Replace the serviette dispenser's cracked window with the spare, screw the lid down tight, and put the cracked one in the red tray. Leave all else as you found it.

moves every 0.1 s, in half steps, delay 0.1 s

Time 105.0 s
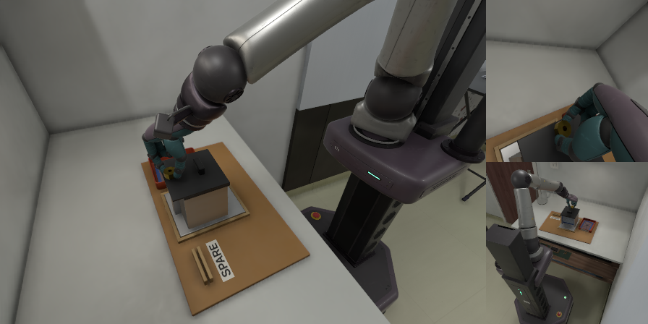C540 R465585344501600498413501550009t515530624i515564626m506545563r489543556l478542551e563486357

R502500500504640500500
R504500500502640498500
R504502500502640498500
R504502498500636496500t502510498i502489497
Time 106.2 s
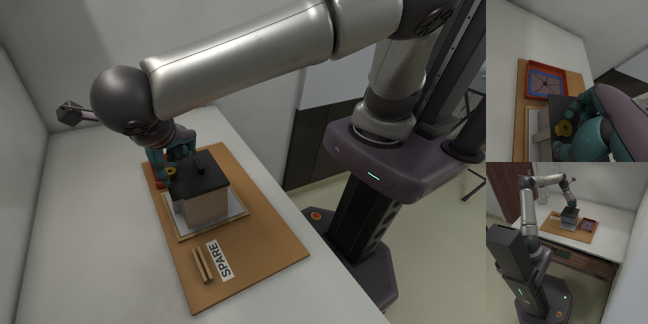C540 R465586344500600499497501600023t515521624i515573625m506544567r490541559l478540555e548507337

R502498500502364500500m500500506r500500504l501499503
R502498498502364500500m500500502
R504498498500362500500m500500502r500500502l500500502
R504498500500366502500r500500502
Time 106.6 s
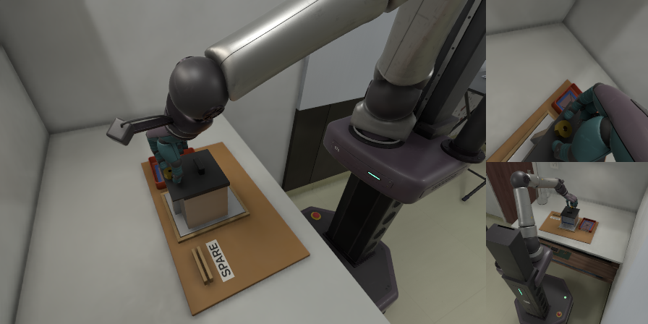C540 R465586344501600500426501568021t515521624i515572625m507543573r490541564l479539558e561492347

R502498502500382502500
R502498502500400502500r500499501
R500498500500412502500
R500496502500418502500e468488606
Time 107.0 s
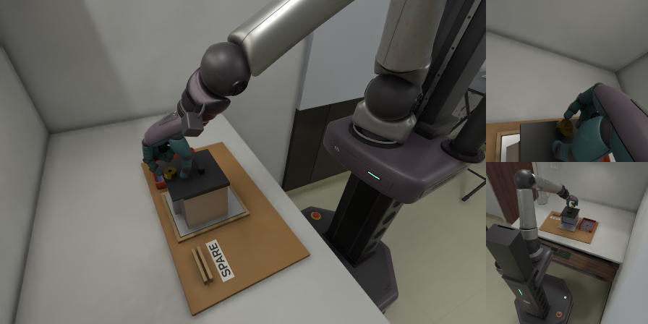C540 R466586344501600500400501506021t515521624i515572625m507543574r490540566l478539559e562483365

R500496504500420502500e462496608
R500496504500422502500e458504607
R500496502498420500500e452512607
R498496500498416500500
